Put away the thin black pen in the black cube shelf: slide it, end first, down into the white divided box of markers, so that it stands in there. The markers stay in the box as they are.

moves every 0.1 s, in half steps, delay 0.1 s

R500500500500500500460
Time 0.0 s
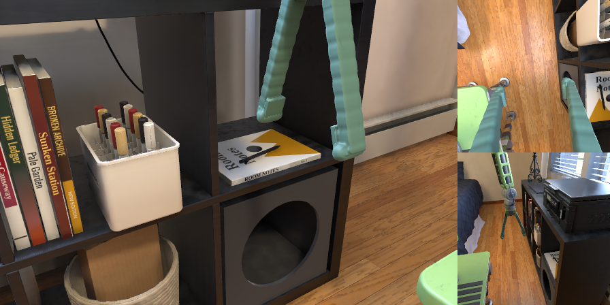C525 R525553374500600500448500585140e545376361

R498504506500508502460
R495512518502520506460
R494520530505532510500
R492524538507542512500
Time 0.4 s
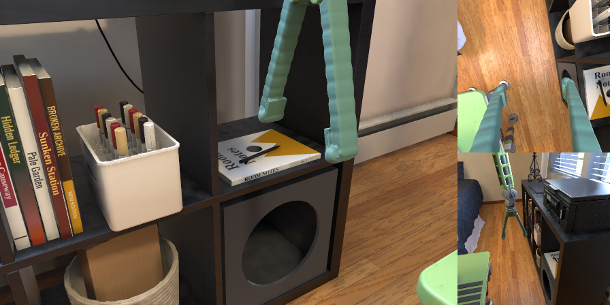C525 R525554376497600501457498590136e546377362

R493528550509550516460
R491532563511554517460
R494532570511556517460
R496530574511558517460
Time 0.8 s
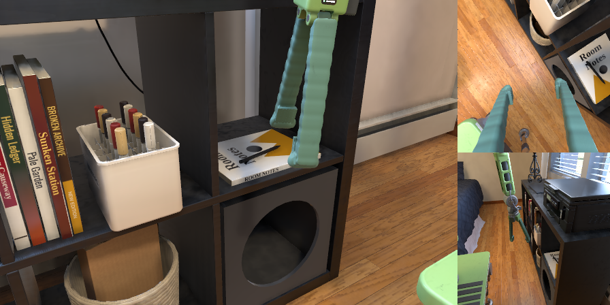C525 R523561388488599510495489599102e548384367

R498530576513558517460
R498530582515558519462
R499528586515556519500
R499528588515556521500
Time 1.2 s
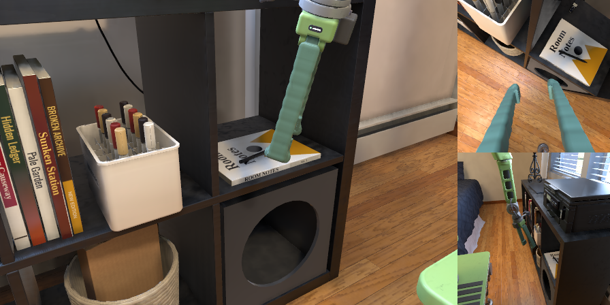C525 R523568408483595528545483588062e551395374

R497528590515556523500
R495528590517554523500
R491530595517554525500
R487530599517554527500
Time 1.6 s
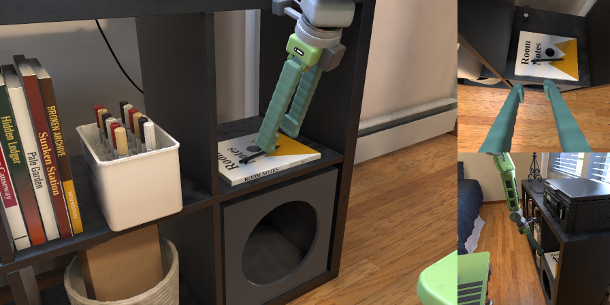C525 R522575429482587545579485559051e553409376

R484534603519552527500
R480538607519550527500
R481538601517542523500
R485536589515530517500
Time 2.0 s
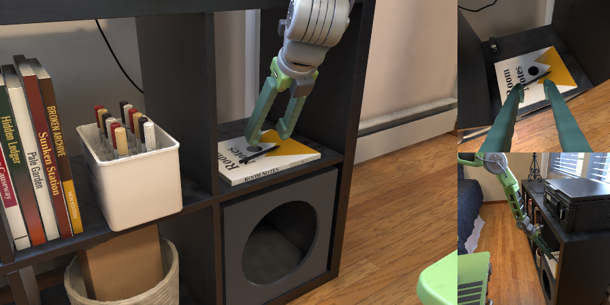C525 R519583452487578562597497524051e557430375

R492534569511518509500
R497530552506510504500
R496520532
R495510512
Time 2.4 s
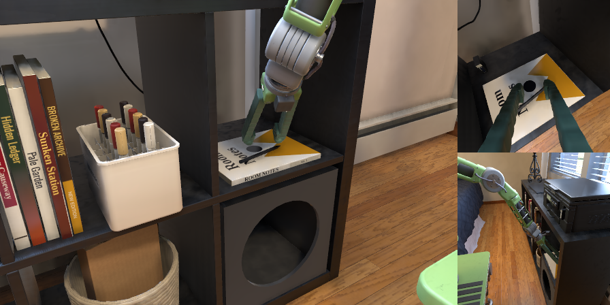C525 R518589464491574566599500514051e563446373

R496502502500498500500
hold
hold
hold
R498502498
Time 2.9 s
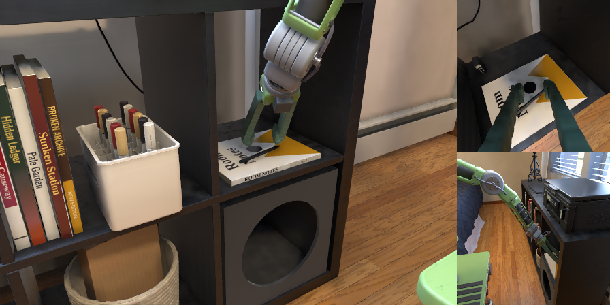C525 R518589464491574566599500514051e563446373

R496506496498500500500
R494508494496500500500
R494508494496500498500
R494508494496500498500
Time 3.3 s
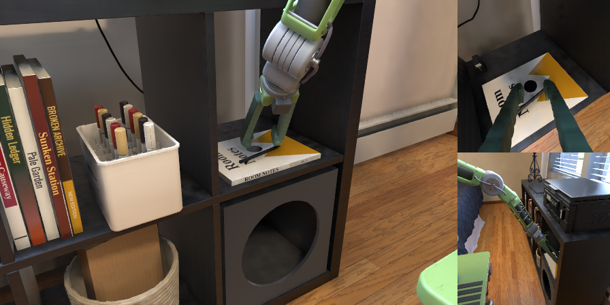C525 R517590463491576565599500514051e563448372

R494510492496500500500
R494508494496500500500
R496510496
R498510498
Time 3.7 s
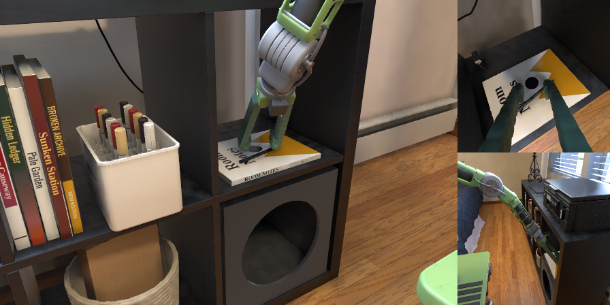C525 R516592462491578563599500514051e564450371

R502512498
R500510500
R500512502
R498510502
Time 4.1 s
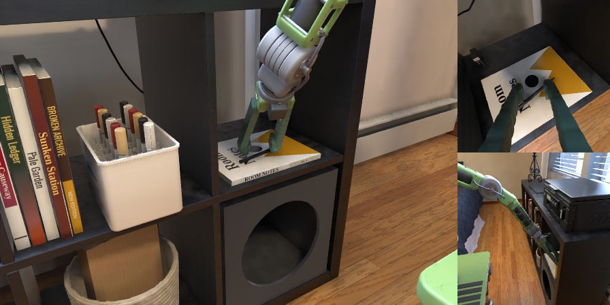C525 R516595461491578562599500514051e565453369

R500512500
R500510500
R500500500
hold
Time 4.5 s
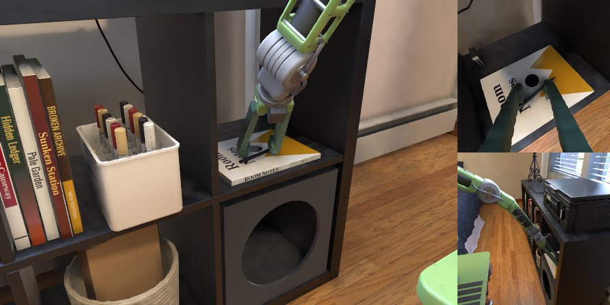C525 R515596462491577563599500514051e566457368

hold
hold
hold
hold
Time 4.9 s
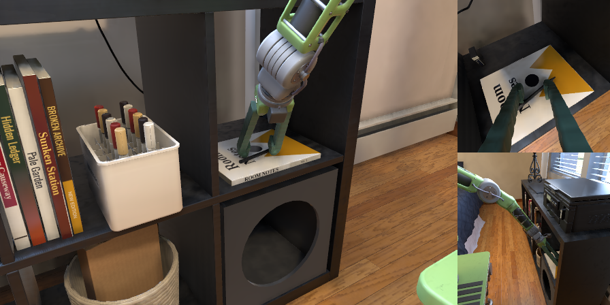C525 R516596462491578562599500514051e566456368

R502498500500500500469
R502496500
hold
R500498500500498500500
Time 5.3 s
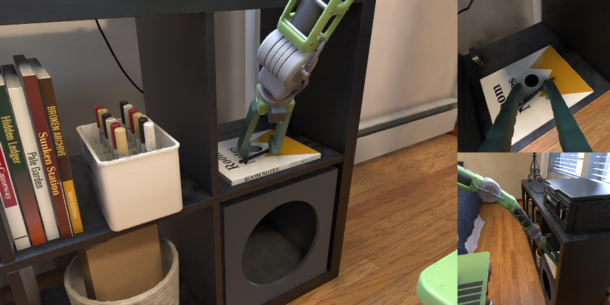C525 R516596462491578562599500514048e566455369

R502500498500492500500
R506500494500482500500
R509500489500476500500
R513502489498474500500
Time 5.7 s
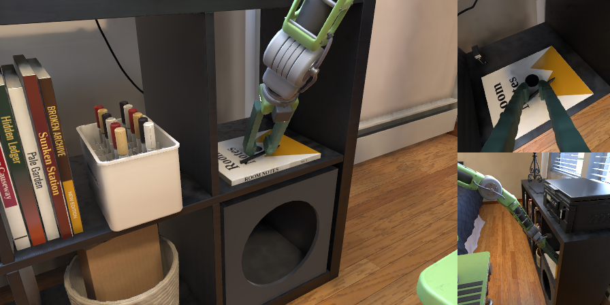C525 R516595461485577562597500524020e565449373

R513502489498472500500
R515502489498470500500
R513504489498468498500
R516504491500466498500
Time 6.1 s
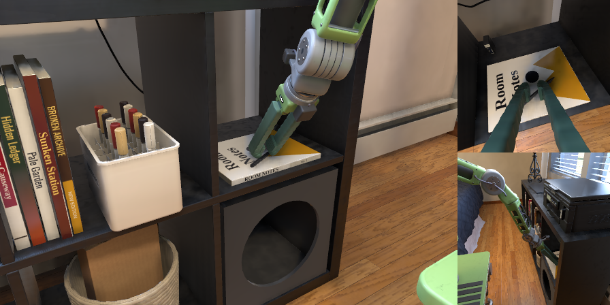C525 R519595459474577558591500541020e568444379

R520504491500464500500
R520504491498462500500
R522504493498458498500
R522504495498456498500
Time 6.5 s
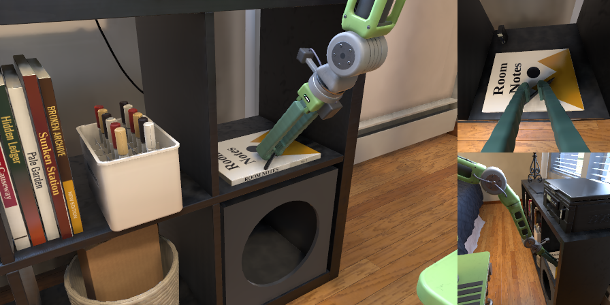C525 R523595457460578549577500563020e576441386

R524504495498456498500
R524504497498458498500
R522502501498458500500
R522502501498460500500
